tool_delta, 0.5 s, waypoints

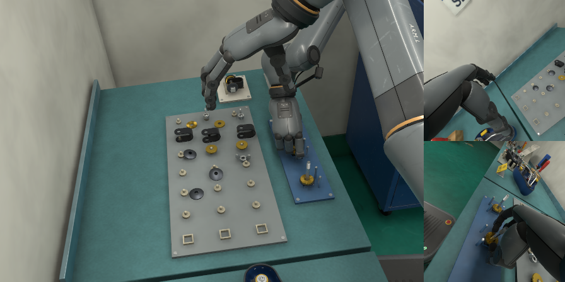R 140 736 775, 9 100 2, -8 3 -100, 12, tips 17 26 108, 26 65 110, 6 45 65, -13 42 58. L 26 385 551, 0 100 0, 100 0 -1, 96, tips 17 13 122, 29 -106 123, 6 -107 125, -18 -107 121. Camera 753, -6 66 75, 100 8 0

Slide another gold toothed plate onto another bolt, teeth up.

R500500500500502500498t500502499i500499500m500500500r500499501 L500500500
